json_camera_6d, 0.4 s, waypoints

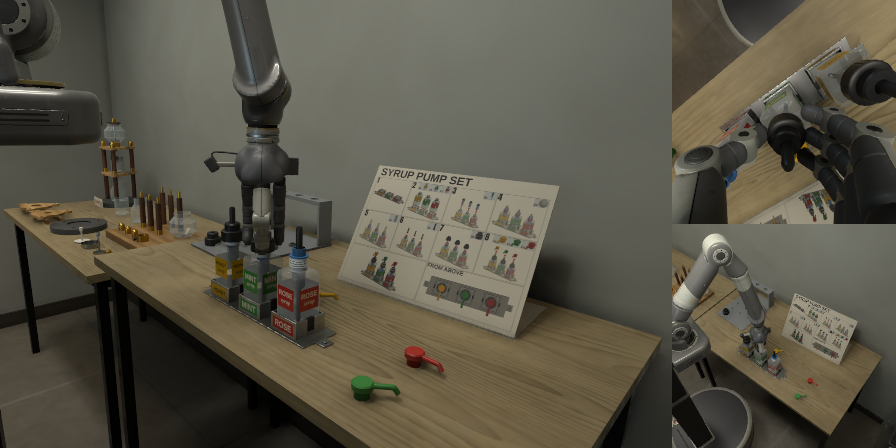R -138 25 853, -4 97 23, -12 -23 96, 42, tips 0 -31 176, 30 27 178, 0 34 179, -30 28 178. Base. Camera 381, 3 -97 -23
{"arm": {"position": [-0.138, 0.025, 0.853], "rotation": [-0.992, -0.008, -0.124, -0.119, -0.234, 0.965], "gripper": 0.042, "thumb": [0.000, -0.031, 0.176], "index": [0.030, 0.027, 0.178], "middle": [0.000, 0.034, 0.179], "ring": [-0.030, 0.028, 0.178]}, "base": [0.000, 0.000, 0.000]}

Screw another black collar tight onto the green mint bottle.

{"arm": {"position": [-0.141, 0.025, 0.854], "rotation": [-0.962, -0.098, 0.256, 0.271, -0.216, 0.938], "gripper": 0.024, "thumb": [0.000, -0.001, 0.165], "index": [0.030, 0.013, 0.174], "middle": [0.000, 0.010, 0.172], "ring": [-0.030, 0.014, 0.173]}, "base": [0.000, 0.000, 0.000]}
